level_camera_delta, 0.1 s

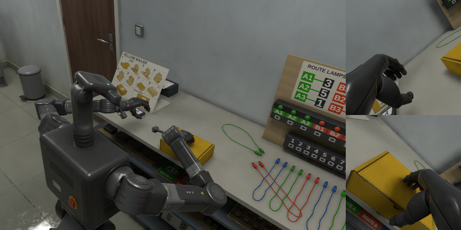R 103 877 1066, 11 97 19, 47 -22 85, 87, tips 15 -2 125, 21 101 125, 4 99 125, -13 96 122, -28 95 107. L -103 804 1242, 46 82 34, -65 57 -50, 42, tips 15 -19 124, 21 -75 125, 4 -75 125, -12 -76 122, -28 -78 109. Base. Camera 1805, 4 54 84, 100 -7 0

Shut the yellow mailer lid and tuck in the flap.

R499512499499500500499t500500500i500496500m500501500r500501500l500502500 L500500500500500500501t500500500i500499500m500500500r500500500l500501500 B500500500
